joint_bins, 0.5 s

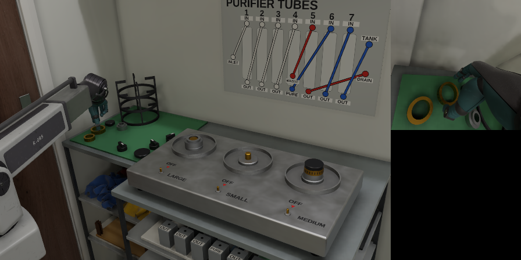R joints -19 92 134 23 -62 -40, 685 295 45, -1 0 -100, 60 80 0, 69, tips 15 5 122, 24 89 123, 6 89 123, -8 31 78, -18 32 70. Torso joints 578. Base. Camera -281 -905 706, 73 53 -44, 56 -82 -7

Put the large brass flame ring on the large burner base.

128 122 127 129 133 125 153 128 128 128 128 125 128 128 124 128 128 128 128 128 128 128 128 128 128 128
